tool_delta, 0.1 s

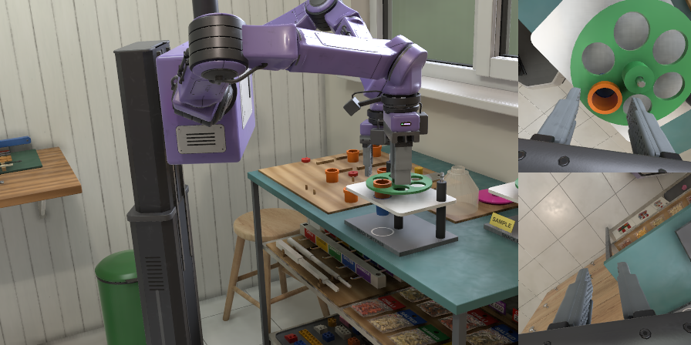R 240 368 1113, 0 100 0, 3 0 100, 32. L 266 465 1436, 0 100 0, 90 0 -43, 57. Base. Camera 634, -2 30 95, 100 7 0

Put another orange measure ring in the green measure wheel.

R500500500 L531477477500500486500 B500500500
